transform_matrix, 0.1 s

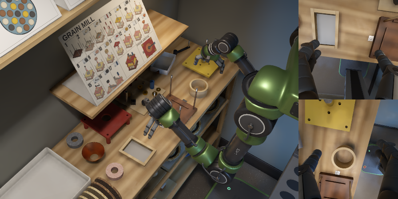R 476 -270 142, 7 -25 -97, -96 -27 0, 118, tips 0 -68 146, 12 67 146, -12 67 146. L 477 179 142, 21 2 -98, 6 -100 0, 118, tips 0 68 146, 12 -67 146, -12 -67 146. Base. Camera -57 991 1427, 38 -53 -76, -81 -59 1
right matrix: 0.263 -0.963 0.066 0.476 -0.930 -0.271 -0.248 -0.270 0.256 0.003 -0.967 0.142; gripper: 0.118; thumb: 0.000 -0.068 0.146; index: 0.012 0.067 0.146; middle: -0.012 0.067 0.146
left matrix: 0.977 0.056 0.205 0.477 0.054 -0.998 0.016 0.179 0.206 -0.004 -0.979 0.142; gripper: 0.118; thumb: 0.000 0.068 0.146; index: 0.012 -0.067 0.146; middle: -0.012 -0.067 0.146
base: 0.000 0.000 0.000

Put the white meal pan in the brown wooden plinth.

right matrix: 0.257 -0.962 0.089 0.492 -0.929 -0.271 -0.251 -0.268 0.266 -0.018 -0.964 0.135
left matrix: 0.977 0.056 0.204 0.477 0.054 -0.998 0.015 0.179 0.205 -0.004 -0.979 0.142
